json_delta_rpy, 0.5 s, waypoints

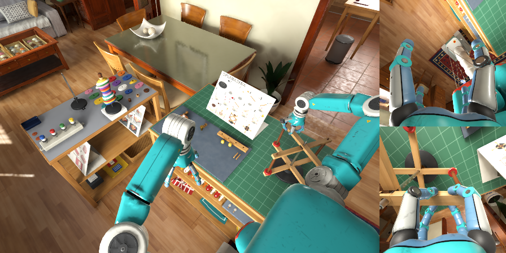R 244 -656 256, -1 -3 -100, 26 -97 3, 30, tips 0 -21 122, 22 0 122, 0 22 122, -23 0 122. L 418 -13 493, 1 0 -100, 0 -100 0, 126, tips 0 73 123, 73 0 123, 0 -73 123, -73 0 123. Base. Camera 148 231 1133, 45 -48 -76, -74 -67 -2

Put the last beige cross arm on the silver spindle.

{"right": {"position": {"x": 0.5, "y": -1.9, "z": -5.8}, "rotation": {"roll": 0.1, "pitch": -0.3, "yaw": 0.2}, "grip": 0.13, "thumb": {"thumb_x": 0.0, "thumb_y": 18.0, "thumb_z": -9.1}, "index": {"index_x": -29.0, "index_y": 4.0, "index_z": -17.0}, "middle": {"middle_x": 0.0, "middle_y": -29.9, "middle_z": -18.0}, "ring": {"ring_x": 30.1, "ring_y": 4.0, "ring_z": -18.0}}, "left": {"position": {"x": 0.0, "y": 0.6, "z": 0.1}, "rotation": {"roll": -0.1, "pitch": 0.6, "yaw": 0.0}, "ring": {"ring_x": -0.1, "ring_y": 0.0, "ring_z": 0.0}}, "base": {"forward": -0.3, "left": 0.0, "turn_left": 0.0}}
